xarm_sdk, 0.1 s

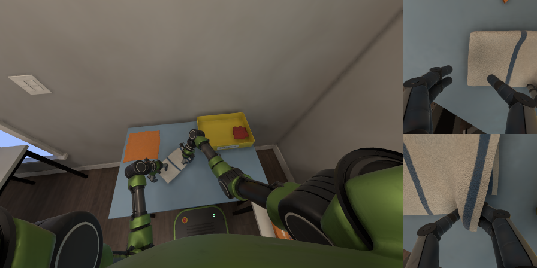R 483 28 810, -7 8 -99, 64 -76 -10, 6, tips 0 -19 145, 12 5 147, -12 3 146. L 396 208 859, 0 0 -100, 62 -79 0, 63, tips 0 41 146, 12 -39 147, -12 -40 147. Base. Head -8 56. Camera 103 -9 1698, 55 -8 -83, -14 -99 0
right.set_servo_cartesian([482.7, 28.5, 810.2, -174.1, 0.0, 39.9])
right.set_gripper_position(41)
right.move_thumb(0.0, -19.1, 145.1)
right.move_index(11.5, 4.8, 146.7)
right.move_middle(-11.5, 3.4, 146.3)
left.set_servo_cartesian([395.6, 208.4, 859.3, -179.8, 0.1, 38.2])
left.set_gripper_position(427)
left.move_thumb(0.0, 41.0, 145.6)
left.move_index(11.5, -39.4, 146.7)
left.move_middle(-11.5, -39.7, 146.9)
base.move(0.0, 0.0, 0.0)
head.move(-7.9, 56.0)

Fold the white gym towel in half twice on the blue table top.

right.set_servo_cartesian([483.8, 44.2, 843.4, -174.1, 0.0, 39.9])
right.set_gripper_position(0)
right.move_thumb(0.0, -6.9, 141.1)
right.move_index(11.5, -6.0, 141.7)
right.move_middle(-11.5, -5.0, 142.5)
left.set_servo_cartesian([395.6, 208.3, 859.4, -179.8, 0.1, 38.2])
left.set_gripper_position(429)
left.move_thumb(0.0, 41.4, 145.6)
left.move_index(11.5, -39.7, 146.8)
left.move_middle(-11.5, -39.5, 146.9)
base.move(0.1, -0.1, 0.0)
